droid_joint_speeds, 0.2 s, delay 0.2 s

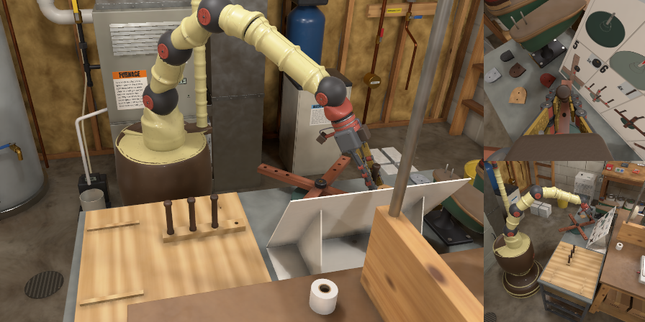R joints -21 25 18 73 12 34 -20, 782 321 129, 44 29 -85, 54 -84 0, 15. Torso joints 38. Base. Camera 1447 -495 793, -73 44 -52, 51 86 1

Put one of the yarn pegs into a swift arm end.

[0.00, 0.01, 0.01, 0.00, 0.01, -0.02, -0.01, 0.93, 0.000, 0.000, 0.000, 0.00]
